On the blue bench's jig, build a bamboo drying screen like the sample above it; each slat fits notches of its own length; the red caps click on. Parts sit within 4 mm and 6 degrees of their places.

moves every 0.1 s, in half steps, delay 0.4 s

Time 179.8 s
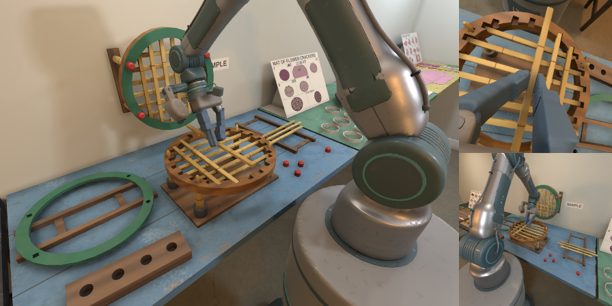C533 R487591399531586460423498436012e526477375

hold
hold
R504498501
hold
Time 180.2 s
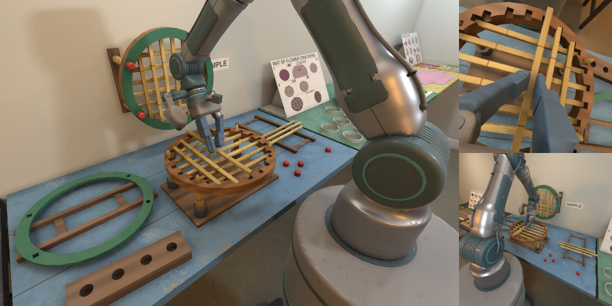C533 R487594398530586459422497437012e524479376

R506498499
hold
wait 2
R503506500500498503500
R503512500
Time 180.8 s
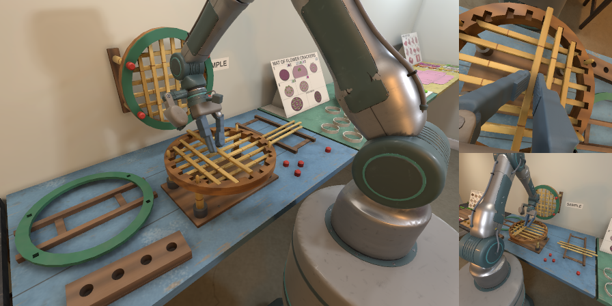C533 R487594399530586459422497437012e524479376

R503512497
R501508498
R501508498
R503508500
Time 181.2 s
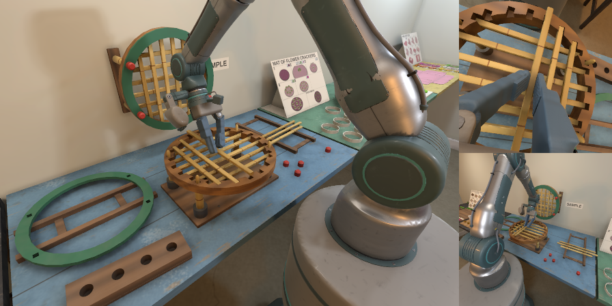C533 R487595399530587460423497436012e524479376

R503510500
R503508500
R501504498
hold
